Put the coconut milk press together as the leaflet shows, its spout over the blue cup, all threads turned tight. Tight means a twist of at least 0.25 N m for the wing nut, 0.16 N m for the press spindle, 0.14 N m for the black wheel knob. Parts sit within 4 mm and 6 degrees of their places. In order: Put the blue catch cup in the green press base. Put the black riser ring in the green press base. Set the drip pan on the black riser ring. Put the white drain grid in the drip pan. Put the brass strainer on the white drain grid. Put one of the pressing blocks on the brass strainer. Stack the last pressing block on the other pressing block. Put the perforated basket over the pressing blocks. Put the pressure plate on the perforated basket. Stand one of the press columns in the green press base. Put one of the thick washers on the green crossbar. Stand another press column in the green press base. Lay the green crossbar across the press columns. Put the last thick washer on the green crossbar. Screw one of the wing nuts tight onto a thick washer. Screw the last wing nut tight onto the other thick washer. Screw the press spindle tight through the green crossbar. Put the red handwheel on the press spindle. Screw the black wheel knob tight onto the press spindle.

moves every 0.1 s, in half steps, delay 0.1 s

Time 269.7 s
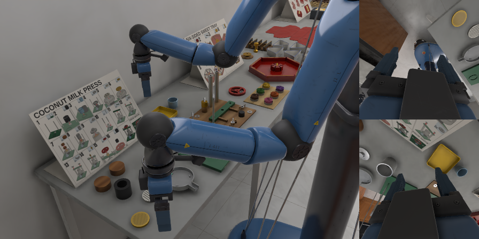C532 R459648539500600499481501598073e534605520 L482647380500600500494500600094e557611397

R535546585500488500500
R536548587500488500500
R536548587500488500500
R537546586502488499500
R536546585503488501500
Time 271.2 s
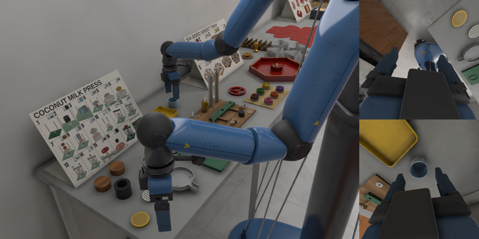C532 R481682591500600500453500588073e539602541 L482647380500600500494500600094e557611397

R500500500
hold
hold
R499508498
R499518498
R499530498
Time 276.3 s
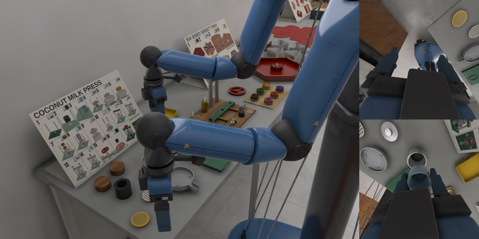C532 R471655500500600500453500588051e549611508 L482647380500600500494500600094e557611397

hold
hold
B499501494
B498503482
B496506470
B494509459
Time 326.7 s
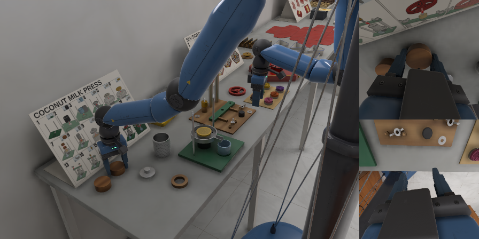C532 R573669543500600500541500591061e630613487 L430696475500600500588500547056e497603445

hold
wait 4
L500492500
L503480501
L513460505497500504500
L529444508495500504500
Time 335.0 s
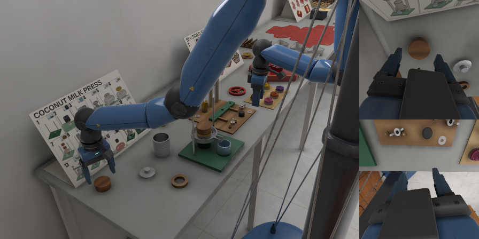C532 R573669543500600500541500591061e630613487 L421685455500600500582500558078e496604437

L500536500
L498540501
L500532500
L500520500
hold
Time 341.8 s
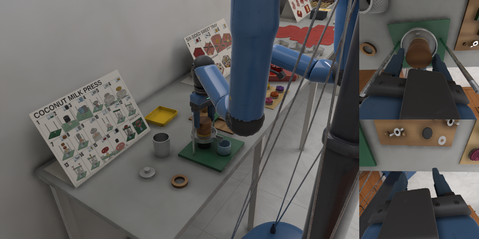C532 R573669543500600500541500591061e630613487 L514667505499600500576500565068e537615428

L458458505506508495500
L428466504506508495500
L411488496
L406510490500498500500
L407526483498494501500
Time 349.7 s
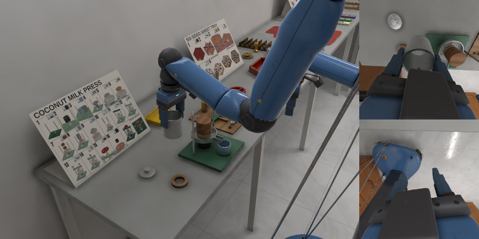C532 R601669522500600501541500591061e658613466 L485648484494599508567498574068e545610426

L553464581506502504500
L571480568502502499500
L582498545495500494500
L582510523489500490500
L566520508486500489500
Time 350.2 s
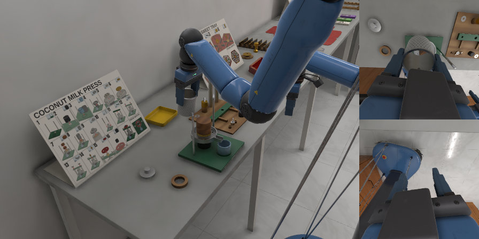C532 R601669523500600500541500591061e658613466 L501641504492599511568497574068e547609434

L547526502486498489500
L529522499489498492500
L514516498493500495500
L507512497
L503508496
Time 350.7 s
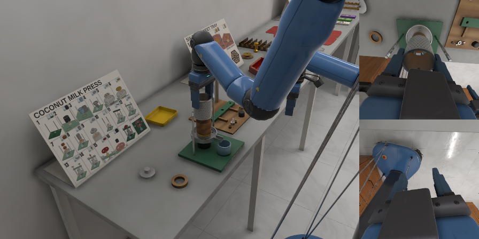C532 R601669522500600500541500591061e658613466 L513646505500600500567500574068e549608437

L501504497
L500502500
hold
hold
L500498500
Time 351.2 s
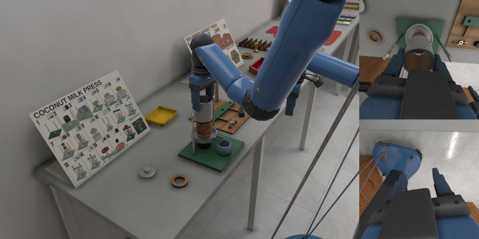C532 R601669522500600500541500591061e658613466 L513648505500600500567500574068e549608436

hold
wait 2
L502498499
L501498497
L501498497
hold
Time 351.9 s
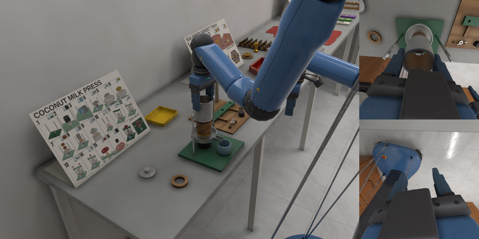C532 R601669522500600500541500591061e658613466 L513648505500600500567500574068e550608436

hold
L502504499
L502512499
L502516499
L502518499
L502530499
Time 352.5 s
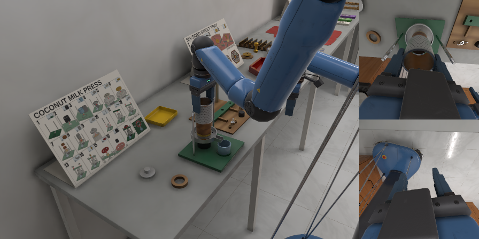C532 R601669522500600500541500591061e658613466 L514651505500600500567500574068e550609435

L500544500
L500552500
L500550500
L502540499
L502528499
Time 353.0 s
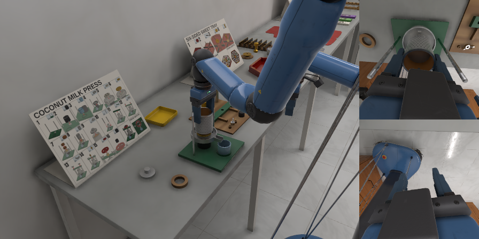C532 R601669522500600500541500591061e658613466 L514663505500600500567500574068e551609434

L500518500
L500512500
hold
hold
L500500500500500500510
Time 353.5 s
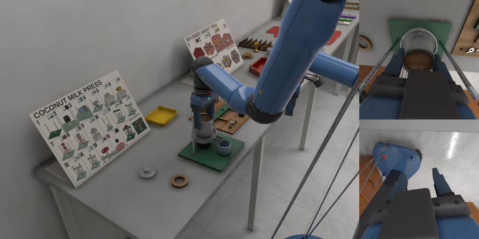C532 R601669522500600500541500591061e658613466 L514668505500600500567500574068e551609434

hold
hold
hold
hold
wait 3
L502490499
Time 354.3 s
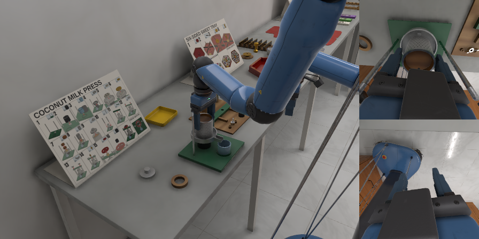C532 R601669522500600500541500591061e658613466 L514668505500600500567500574078e551609434

L500480500
L495462503500502500500
L485448505501504497466
L454452502503510496500
L422466495504512494500
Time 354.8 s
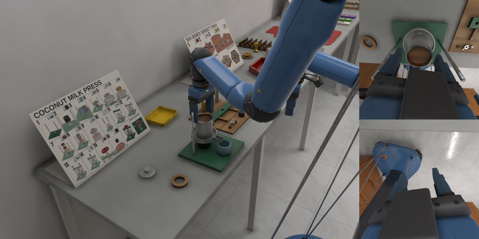C532 R601669522500600500541500591061e658613466 L511659505501600501569499572078e550609435

L406484476504508494500
L407504454503502496500
L414524442502498499500
L421536438501496502500
L427544436497494504500
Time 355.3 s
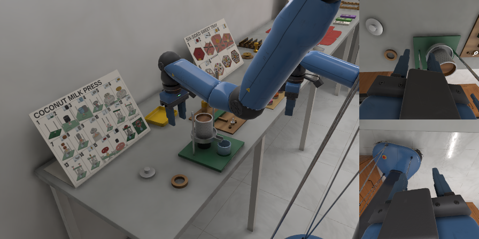C532 R601669522500600500541500591061e658613466 L487660495505600504572494569044e539606435

L431550436497494504500
L432554437497492504500
L433556439497492504500
L441556446497494504500
L449552454497494504500
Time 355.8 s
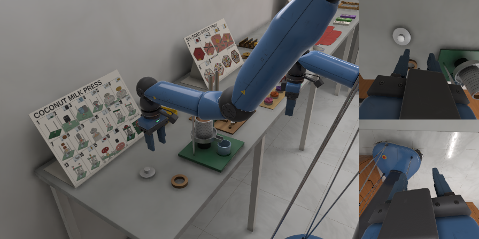C532 R601669522500600500541500591061e658613466 L468674478503600502567497574044e532605431

L462546463497494504500
L472536474
L483526484499498503500
L492516493499498503500
L498510496
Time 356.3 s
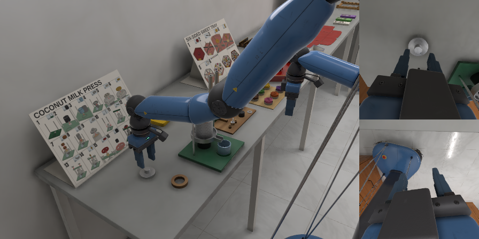C532 R601669522500600500541500591061e658613466 L459685470501600500564499577044e525601431

hold
L500498500
hold
L500502500
L500510500
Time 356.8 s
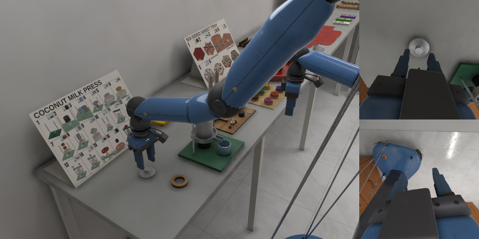C532 R601669522500600500541500591061e658613466 L459686469500600500564500577044e524601431

L500520500
L500530500
L500536500
L500528500
L498516501
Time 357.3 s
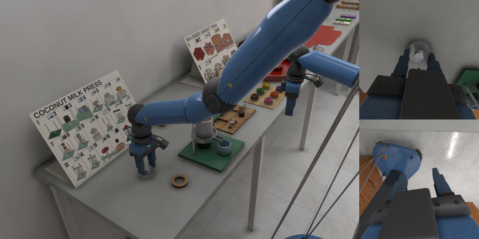C532 R601669522500600500541500591061e658613466 L459693469500600500564500577044e521599433

L500508500
hold
hold
L500498500500498500466
hold
L500500500
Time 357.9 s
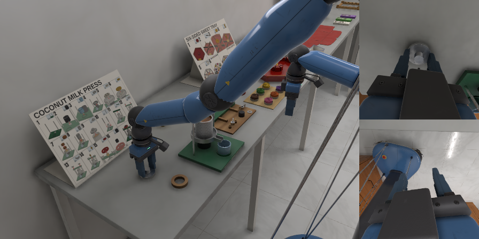C532 R601669522500600500541500591061e658613466 L459694470500600500563500577044e519597434

hold
hold
hold
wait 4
L500490500
L503480501
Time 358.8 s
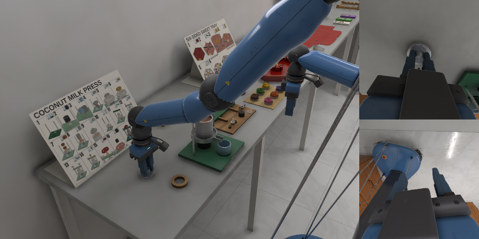C532 R601669522500600500541500591061e658613466 L459694469500600500563500577021e519597434

L509462509501502502500
L520446519
L536432534
L550426544503502501500
L557426550
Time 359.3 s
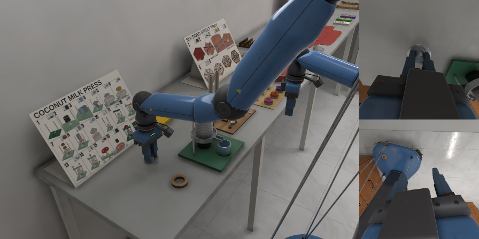C532 R601669522500600500541500591061e658613466 L465681475499600500564500577021e528603431

L559430554503502501500
L563434556
L565438557503502501500
L568440558
L570442557500502500500
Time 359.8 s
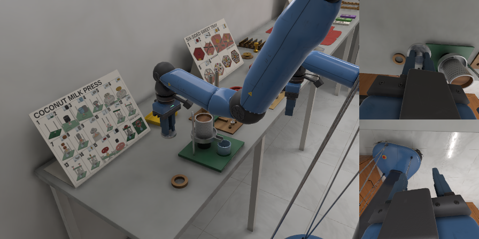C532 R601669522500600500541500591061e658613466 L482663490498600503566499575021e539607432

L575448555500502500500
L580456550500502500500
L580472537499502498500
L577488525498502496500
L567500514496500495500
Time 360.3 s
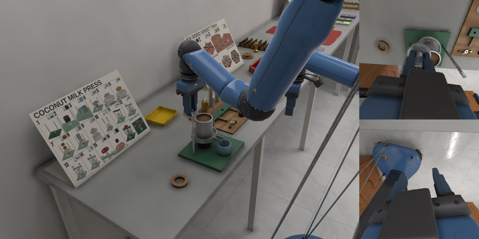C532 R601669522500600500541500591061e658613466 L503652503498600502567500574021e546608435

L552506506
L532508502
L518508500499500498500
L509508500
L503508501
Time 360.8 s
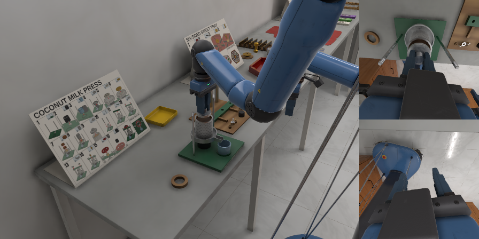C532 R601669522500600500541500591061e658613466 L514654504500600500567500574021e550609435

L500506500
L500502500
L500500500
hold
hold
L500504500
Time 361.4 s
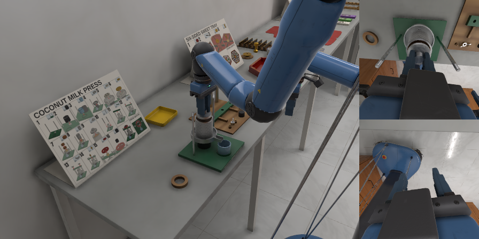C532 R601669522500600500541500591061e658613466 L514655505500600500567500574021e550609435

L500512500
L499516498
L500516500
L502512499
L502508499
